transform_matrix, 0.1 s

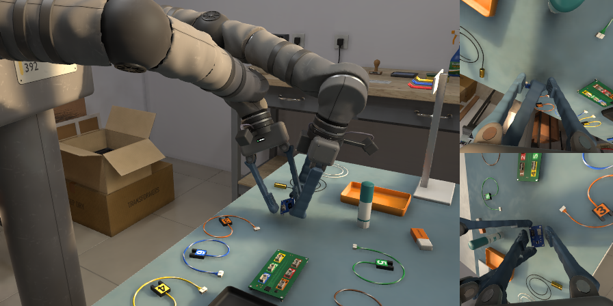R 592 44 846, 40 -21 -89, -92 -6 -39, 38. L 619 49 847, -28 5 -96, 10 -99 -8, 48. Camera 660 -690 1223, -23 91 -34, 97 25 -1
right matrix: -0.025 -0.918 0.395 0.592 -0.975 -0.064 -0.211 0.044 0.220 -0.391 -0.894 0.846; gripper: 0.038
left matrix: 0.956 0.101 -0.276 0.619 0.120 -0.991 0.053 0.049 -0.269 -0.084 -0.960 0.847; gripper: 0.048

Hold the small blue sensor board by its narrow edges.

right matrix: -0.025 -0.919 0.393 0.591 -0.976 -0.064 -0.210 0.045 0.218 -0.389 -0.895 0.847
left matrix: 0.956 0.100 -0.276 0.619 0.119 -0.992 0.053 0.049 -0.269 -0.084 -0.960 0.847; gripper: 0.039
